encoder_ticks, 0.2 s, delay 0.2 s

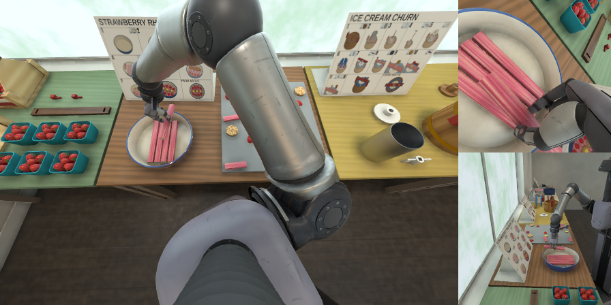R joints 131 -7 25 85 -13 -34 -28, 510 40 98, -15 -33 -93, 51 78 -36, 11, tips 14 22 104, 13 54 106, 6 38 52, -8 36 47. Torso joints 712. Base. Head -26 67. Camera 104 -26 580, 35 -17 -92, -44 -90 0
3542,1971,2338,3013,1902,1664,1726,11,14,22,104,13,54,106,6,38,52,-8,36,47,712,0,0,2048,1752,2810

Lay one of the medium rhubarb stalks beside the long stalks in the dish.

3393,1834,2409,2715,1878,1494,1739,0,15,33,101,15,42,102,6,38,52,-8,35,47,711,0,0,2048,1752,2809
